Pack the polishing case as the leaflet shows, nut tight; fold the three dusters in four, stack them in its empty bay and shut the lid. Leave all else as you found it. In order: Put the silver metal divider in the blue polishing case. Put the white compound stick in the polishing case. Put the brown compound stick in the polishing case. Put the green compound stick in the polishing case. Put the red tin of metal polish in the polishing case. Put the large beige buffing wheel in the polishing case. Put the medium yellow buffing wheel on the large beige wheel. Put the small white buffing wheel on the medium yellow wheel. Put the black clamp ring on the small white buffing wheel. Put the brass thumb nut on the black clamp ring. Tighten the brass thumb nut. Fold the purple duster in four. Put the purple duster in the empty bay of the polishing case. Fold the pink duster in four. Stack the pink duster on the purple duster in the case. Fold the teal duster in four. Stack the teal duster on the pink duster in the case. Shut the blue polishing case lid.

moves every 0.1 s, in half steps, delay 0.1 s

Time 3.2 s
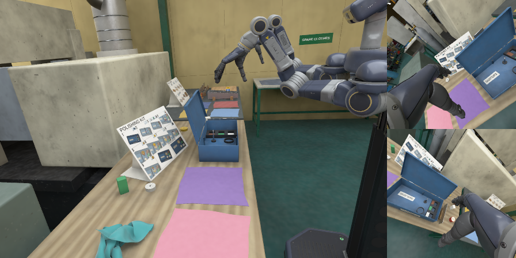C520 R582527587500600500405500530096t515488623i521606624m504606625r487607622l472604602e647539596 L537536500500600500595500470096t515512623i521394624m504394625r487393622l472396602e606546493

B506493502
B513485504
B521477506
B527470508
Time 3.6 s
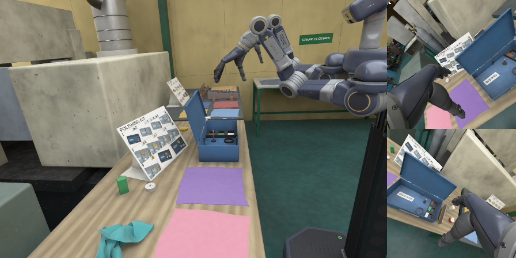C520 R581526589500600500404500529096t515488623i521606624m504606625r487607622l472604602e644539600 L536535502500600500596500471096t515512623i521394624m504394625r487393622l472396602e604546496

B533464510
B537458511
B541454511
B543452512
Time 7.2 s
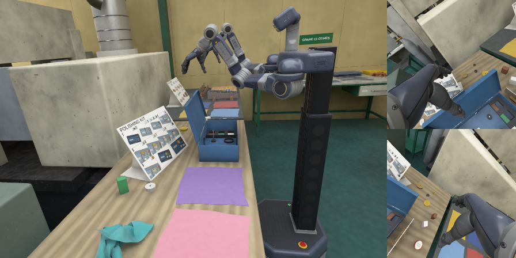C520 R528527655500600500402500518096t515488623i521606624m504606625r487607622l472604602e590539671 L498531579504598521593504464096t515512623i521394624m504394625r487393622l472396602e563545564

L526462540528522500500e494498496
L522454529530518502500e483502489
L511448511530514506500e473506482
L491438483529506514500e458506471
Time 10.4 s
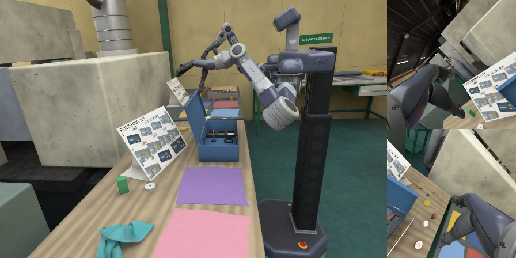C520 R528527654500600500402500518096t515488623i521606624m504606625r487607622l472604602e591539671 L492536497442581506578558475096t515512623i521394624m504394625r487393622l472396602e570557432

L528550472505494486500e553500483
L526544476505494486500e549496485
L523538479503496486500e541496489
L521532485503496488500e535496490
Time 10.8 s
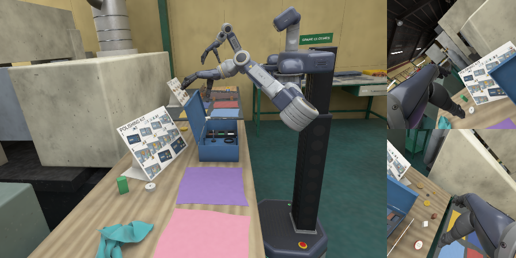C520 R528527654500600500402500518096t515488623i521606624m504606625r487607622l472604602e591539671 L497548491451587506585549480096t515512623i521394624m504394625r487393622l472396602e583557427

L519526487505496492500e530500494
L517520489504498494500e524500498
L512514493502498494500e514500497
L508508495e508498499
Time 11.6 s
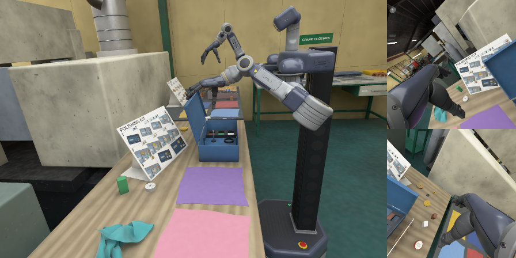C520 R528527654500600500402500518096t515488623i521606624m504606625r487607622l472604602e591539671 L502555488458591507589542484096t515512623i521394624m504394625r487393622l472396602e592557426

hold
L504498500
hold
L504498500
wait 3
Rr500498500
Ri501500500m501500500r500475500l501490505
Ri502500500m502500500r501445484l504460505
Rr502440459l507438484
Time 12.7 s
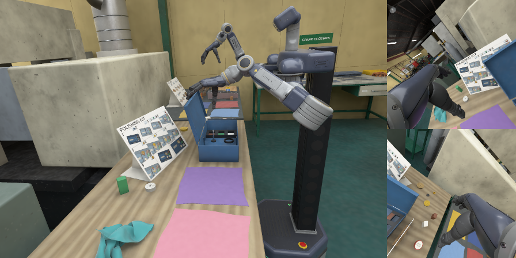C520 R528527654500600500402500518096t515488623i522605624m504606625r487592622l472599605e591539671 L502555488458591507589542484096t515512623i521394624m504394625r487393622l472396602e592556426

Ri502500500r503460446l506447457
Rr501486460l503474455
Rr501498483l500496472
Rr500500495l500500493
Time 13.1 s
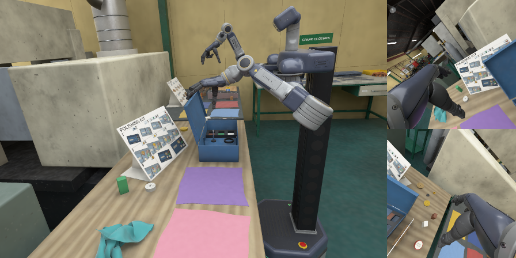C520 R528527654500600500402500518096t515488623i524605624m506606625r490540568l479538566e591539671 L502555488458591507589542484096t515512623i521394624m504394625r487393622l472396602e592556426

Rt500505501i500492501m500495500l501501496
R504506498500496500500t500512501i500485501m500488500e504504502
R506512494500490500500i500486501m500488500e514510507
R508520493500484500500t500513500i500489500m500488500l500500499e521506509
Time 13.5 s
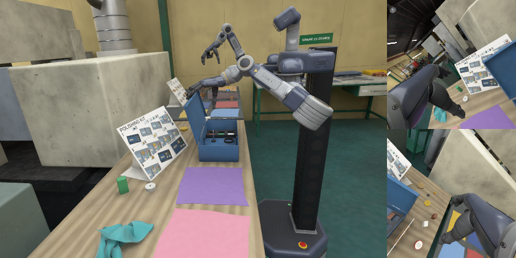C520 R528528654500600500401500516086t515496624i524594626m506598625r490540566l479539560e591540672 L502555488458591507589542484096t515512623i521394624m504394625r487393622l472396602e592556426

R508524493500482500500t500513500i500489500m500488500e529508512
R511530491500478500500t500514500i500489500m500488500e529516512
R511534489500474502500t500513500i500489500m500488500e531520512
R511538487500472502500t500510500i500495500m501489500e535524512
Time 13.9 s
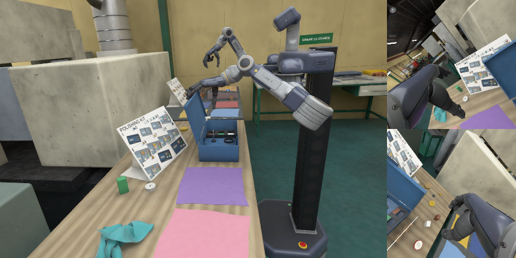C520 R529534652501600500400501501056t515511624i524581626m506584625r490540566l479539560e597542674 L502555488458591507589542484096t515512623i521394624m504394625r487393622l472396602e592557426

R513540485498470500500t500503500i500495500m501495500e533522510
R513540485498470500500t500502500m500495500e530522508
R511540485500470500500t500499500m500499500e528524508
R513542487500470500500t500509499i499495499m500495499r500500499l500500499e528524506
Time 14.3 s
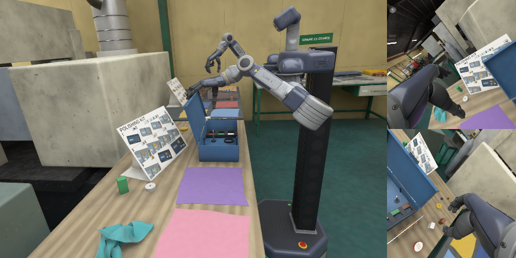C520 R531543649500600500402500478043t515517624i524575626m506575625r490540566l479539560e604547676 L502555488458591507589542484096t515512623i521394624m504394625r487393622l472396602e592556426

R513542485500470500500t500502500i500499500m500499500r500500501l501500500e518532503
R513540485500470500500t500507499i500496499m500496499r500500499l500500499e502538498
R511540485500470500500t500498500i500502500m500501500r500500501l500500501e502540498
R511542487498470500500i500502500
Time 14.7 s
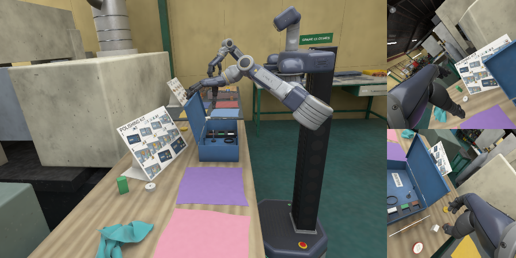C520 R534552646500600500410500456034t515523624i524571625m506572625r490540566l479539559e608553677 L502555488458591507589542484096t515512623i521394624m504394625r487393622l472396602e592556426

R513542487498470500500
R513540485500468500500
R513542485500468500500
R513540485500470500500e502528494
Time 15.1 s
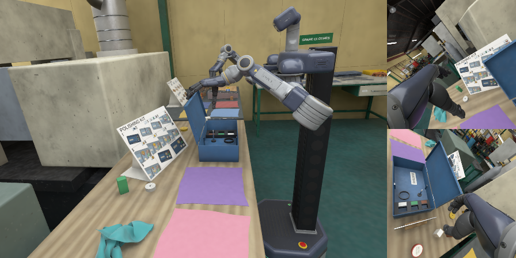C520 R536562643500600500423500436039t515520624i524574625m506574625r490540566l478539560e608562676 L502555488458591507589542484096t515512623i521394624m504394625r487393622l472396602e592556426

R511542485500470500500e508518497
R511544485500470500500e514512499
R511550487500470500500e510520497
R511556487500470500500
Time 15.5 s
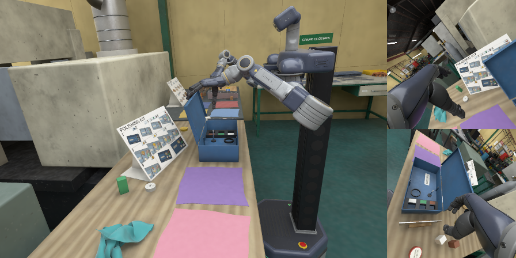C520 R538571639500600500439500420039t515520624i524574625m506574625r490540566l478539560e609567675 L502555488458591507589542484096t515512623i521394624m504394625r487393622l472396602e592556426

R509562487500470500500
R505566486500470500500
R505568486500470500500
R507564486500472500500e499528488
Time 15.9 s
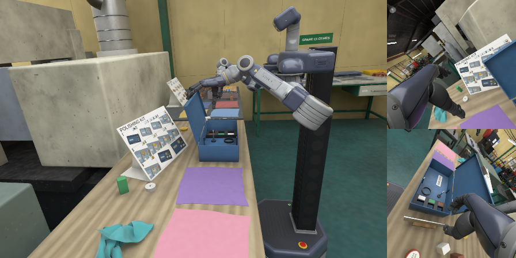C520 R539586636500600500459500409039t515520624i524574625m506574625r490540566l478539560e609575672 L502555488458591507589542484096t515512623i521394624m504394625r487393622l472396602e592556426

R507558488500474500500
R505550490500478500500
R505544492500482500500e500508496
R502534494500486500500e504496502
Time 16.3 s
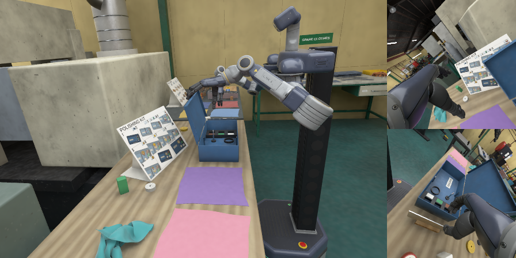C520 R540598634500600500477500403039t515520624i524574625m506574625r490540566l478539560e609581670 L502555488458591507589542484096t515512623i521394624m504394625r487393622l472396602e592556426

R502524496500490502500e504492504
R502512496500494502500
hold
hold
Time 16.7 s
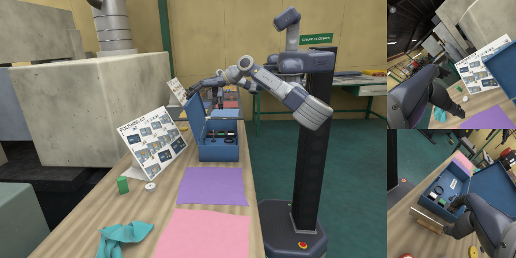C520 R540603633500600500484500401039t515520624i524574625m506574625r490540566l478539560e610580670 L502555488458591507589542484096t515512623i521394624m504394625r487393622l472396602e592557426

hold
hold
R504498500
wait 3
R502506500t500504500i500495500m500496500
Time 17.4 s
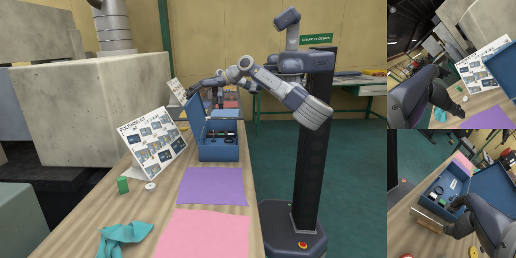C520 R540603633500600500484500401039t515520624i524574625m506574625r490540566l478539560e610580670 L502555488458591507589542484096t515512623i521394624m504394625r487393622l472396602e592556426

R504516500
R504524500m500496500
R504530502t500503500m500499500r500500499l501500499
R506536502t501513498i499494499m500494499r500500498l501500498
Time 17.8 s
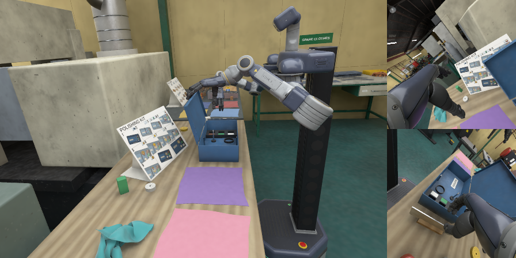C520 R540607633500600500484500401031t515524624i524569625m506570625r490540566l478539560e611582669 L502555488458591507589542484096t515512623i521394624m504394625r487393622l472396602e592556426

R506542500t500502500i500498500m500499500r500500499l500500499
R504548500502500498500t501509498i500494499m500494499r500501498l500500499
R502550500t499494502i501503501m500503501r500500501l500500501e509516491
R502548500t499495501e511516491
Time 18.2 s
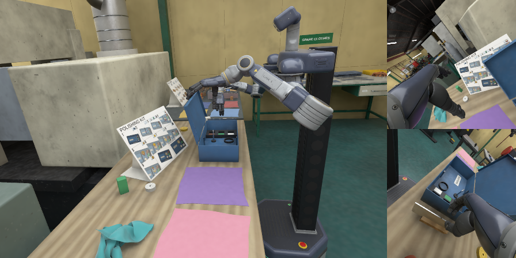C520 R541617633501600500483500401019t516531623i523565625m506565624r490540564l479539559e613587667 L502555488458591507589542484096t515512623i521394624m504394625r487393622l472396602e592556426

R504544500e509518491
R502538500t500497500m500501500e507516490
R502532500e505512492
R502524500e504508494
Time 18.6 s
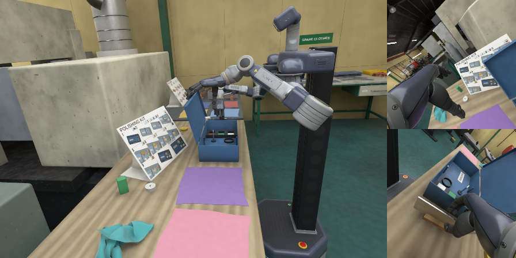C520 R541626633501600500483501401029t515525624i524568626m506569625r490540566l479539560e615591665 L502555488458591507589542484096t515512623i521394624m504394625r487393622l472396602e592556426

R502520500
hold
hold
hold
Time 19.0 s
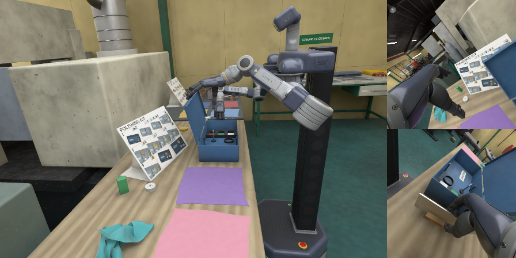C520 R541630633501600501483501401029t515525624i524568626m506569625r490540566l479539560e616592664 L502555488458591507589542484096t515512623i521394624m504394625r487393622l472396602e592556426

R500498498498500502500t500505500i500494499m500495500
hold
Ri500494500
Rt500504500i500496500m500495500
Rt500503500i500496500m500495500
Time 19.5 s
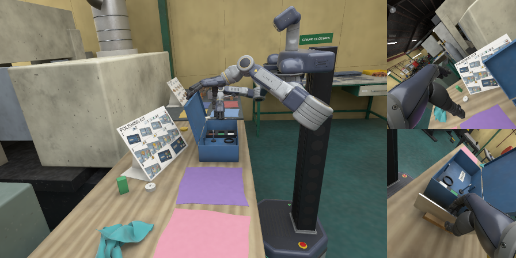C520 R541629633500600500483500401019t515529624i524563625m506564625r490540566l479539560e616593664 L502555488458591507589542484096t515512623i521394624m504394625r487393622l472396602e592556426

Rt500503500i500495500
Rt500504500i500495500m500495500
Rt500504500i500495500m500495500
Rt500504500i500495500m500495500
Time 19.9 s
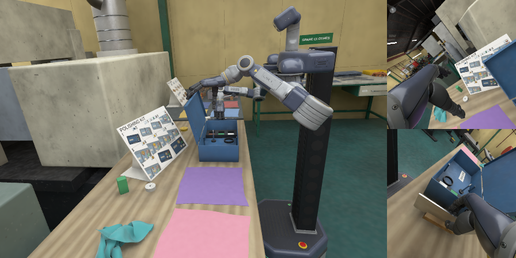C520 R541629633500600500483500401010t515533624i524558625m506559625r490540566l479539560e616593664 L502555488458591507589542484096t515512623i521394624m504394625r487393622l472396602e592556426

Rt500504500i500495500m500495500
Rt500504500i500495500m500495500
Rt500504500i499498500
R502500500t500507498i498496498m499497498
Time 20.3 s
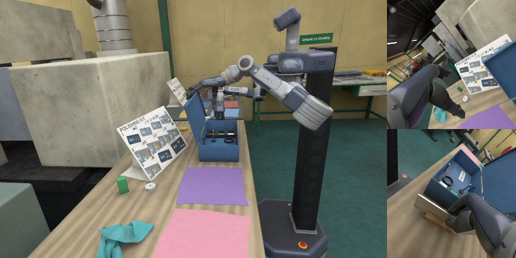C520 R541629633500600500483500401001t515537625i525553626m507553626r490540566l479539560e616593664 L502555488458591507589542484096t515512623i521394624m504394625r487393622l472396602e592556426

Rt502521491i497489495m499491494r500501498l500500498
Rt504534482i495483491m498485490r500500497
Rt505536480i495482491m498483490l501500497
Ri493481491r500500497
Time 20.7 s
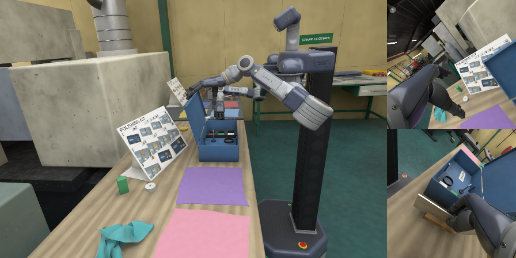C520 R541630633500600500483500401000t516539624i525551625m507552625r490540564l478539558e616593664 L502555488458591507589542484096t515512623i521394624m504394625r487393622l472396602e592556426

Rr500500497l501501497
Rm497483490
Rr500500497l500500498
R502498500i494481490l500500498
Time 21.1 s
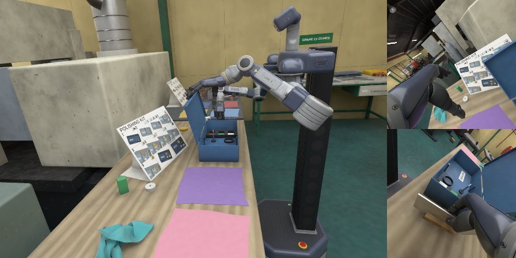C520 R541629633500600499483499401000t516540624i525551626m507552625r490540561l479540555e616593664 L502555488458591507589542484096t515512623i521394624m504394625r487393622l472396602e592556426

R502492500
R502482500r500501498l500501498
R502472500
R502468500
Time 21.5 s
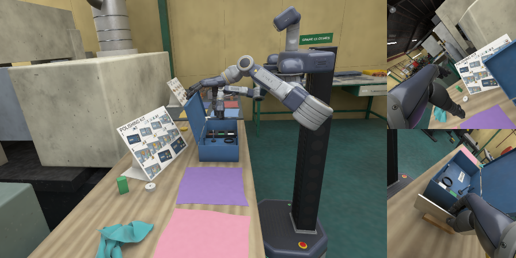C520 R541627633500600499483499401000t515540624i523551625m506552625r490540558l479540553e616592664 L502555488458591507589542484096t515512623i521394624m504394625r487393622l472396602e592556426

R502466500r499501499l500501499
R502466500
R502470498
R502478498r500501499
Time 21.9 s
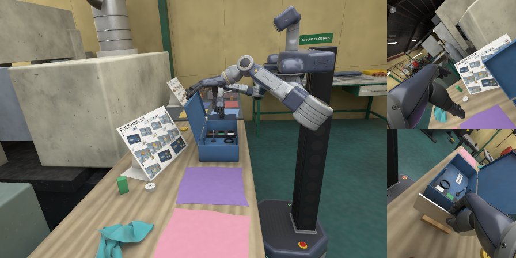C520 R541620633500600500483500401000t515540624i523551625m506551625r490541557l478542552e615590665 L502555488458591507589542484096t515512623i521394624m504394625r487393622l472396602e592556426

R502488500
hold
hold
R506488498
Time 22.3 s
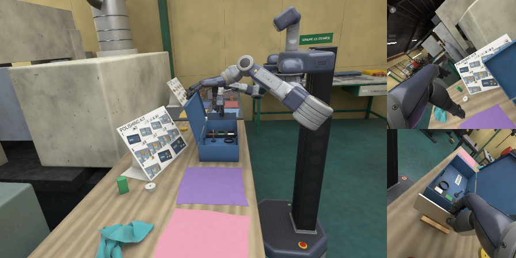C520 R541618633500600500483500401000t515540624i523551625m506551625r490542556l478542551e614589666 L502555488458591507589542484096t515512623i521394624m504394625r487393622l472396602e592556426

R510476499e503486508
R512464499
R514456497
R518448495
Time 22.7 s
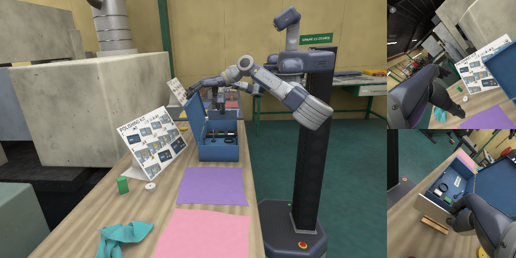C520 R543613633500600500483500401000t515540624i523551625m506551625r490542556l478542551e615586667 L502555488458591507589542484096t515512623i521394624m504394625r487393622l472396602e592556426

R520442493
R517444483
R512452471e489478511
R503468454e482484507
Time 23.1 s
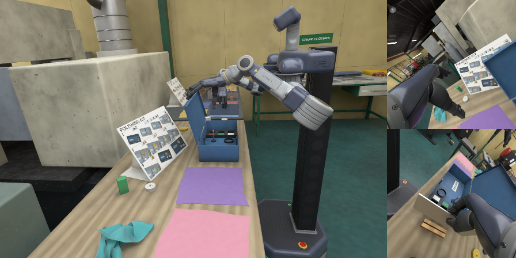C520 R546601630500600500483500401000t515540624i523551625m506551625r490542556l478542551e615583669 L502555488458591507589542484096t515512623i521394624m504394625r487393622l472396602e592556426

R496482440e472494500
R493492429e466500496
R491498425e462500494
R491498423
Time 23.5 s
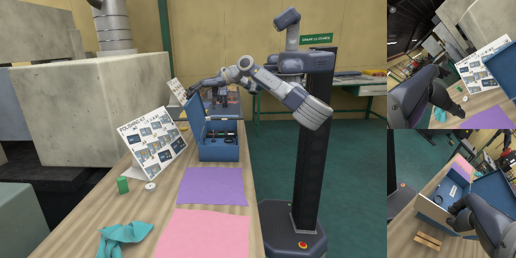C520 R545598617500600500483500401000t515540624i523551625m506551625r490542556l478542551e609581670 L502555488458591507589542484096t515512623i521394624m504394625r487393622l472396602e592556426

R491498423
R491500423
R489500425
R489498425e447490485
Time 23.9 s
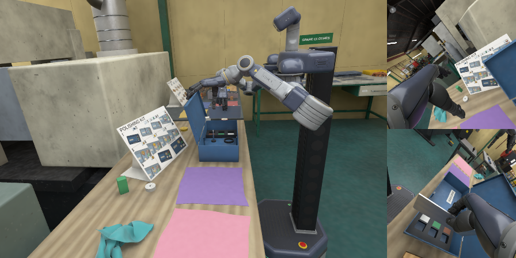C520 R542598600500600500483500401000t515540624i523551625m506551625r490542556l478542551e599581667 L502555488458591507589542484096t515512623i521394624m504394625r487393622l472396602e592556426

R489498425e447486483
R487500427
R483502429500500502500
R478508436
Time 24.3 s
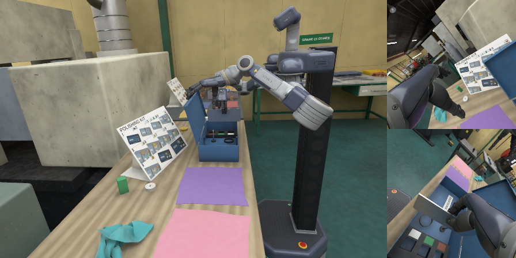C520 R539598583500600500484500401000t515540624i523551625m506551625r490542556l478542551e587579663 L502555488458591507589542484096t515512623i521394624m504394625r487393622l472396602e592556426

R475510446
R475510454
R476510462e467494478
R482508473e475494482
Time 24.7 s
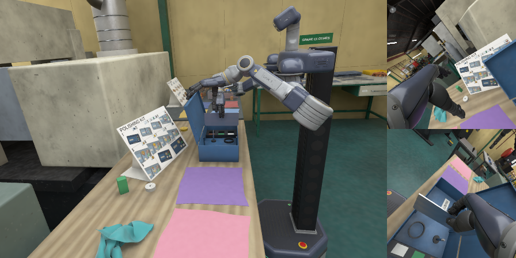C520 R533601572500600500484500401000t515540624i523551625m506551625r490542556l478542551e577578656 L502555488458591507589542484096t515512623i521394624m504394625r487393622l472396602e592556426

R487506479e483498487
R495502490
R500500498
hold
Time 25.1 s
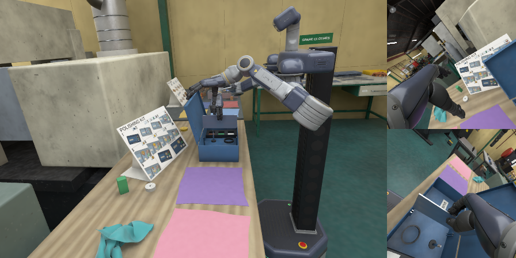C520 R530602568500600500483500401000t515540624i523551625m506551625r490542556l478542551e573577653 L502555487458591507589542484096t515512623i521394624m504394625r487393622l472396602e592557426

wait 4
R502498502
hold
hold
hold
R504498500498500500500
R504500500
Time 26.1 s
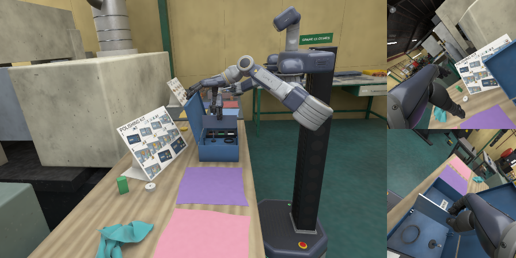C520 R530602568500600500483500401000t515540624i523551625m506551625r490542556l478542551e573577653 L502555488458591507589542484096t515512623i521394624m504394625r487393622l472396602e592556426

R502502502496500500500
R502502502494500500500
R502504502494500500500
R502508502494500500500
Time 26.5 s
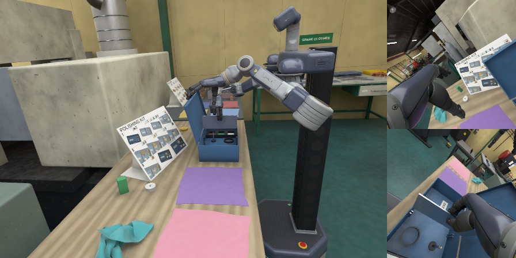C520 R530603568500600497483497401000t515540624i523551625m506551625r490542556l478542551e574579654 L502555488458591507589542484096t515512623i521394624m504394625r487393622l472396602e592557426

R502516502
R502522500
R504524500
R504524500
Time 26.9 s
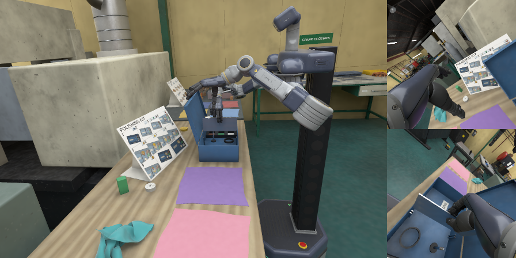C520 R530607568501600494483495402000t515540624i523551625m506551625r490542556l478542551e576583653 L502555488458591507589542484096t515512623i521394624m504394625r487393622l472396602e592556426

R502524502
R502522502
R502516502
R502514500
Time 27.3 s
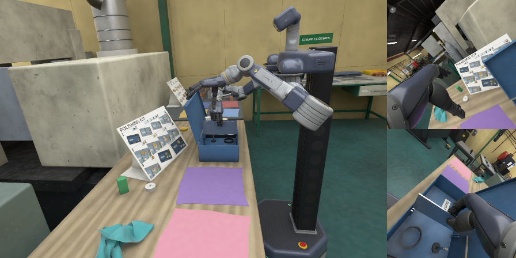C520 R530612568501600495484495402000t515540624i523551625m506551625r490542556l478542551e578586653 L502555488458591507589542484096t515512623i521394624m504394625r487393622l472396602e592556426

R502512500
R502508502
hold
hold
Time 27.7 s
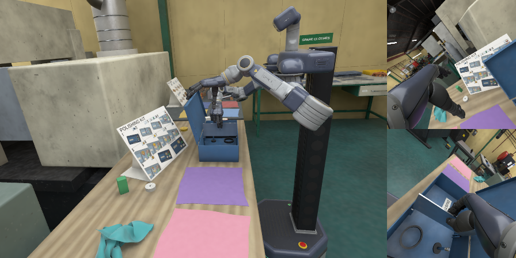C520 R530615568500600495483495402000t515540624i523551625m506551625r490542556l478542551e579587652 L502555488458591507589542484096t515512623i521394624m504394625r487393622l472396602e592556426

R504498500
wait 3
R502500500
hold
R502500498
R502502500
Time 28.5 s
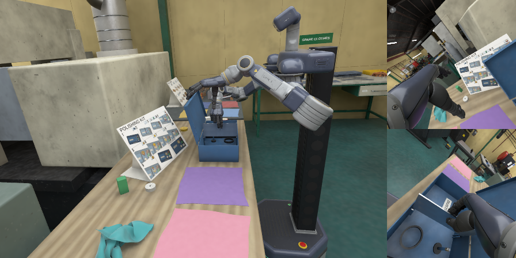C520 R530615568501600495483495402000t515540624i523551625m506551625r490542556l478542551e579588652 L502555488458591507589542484096t515512623i521394624m504394625r487393622l472396602e592556426

R502504500e500496502
R502506502
R502506502
R504506500
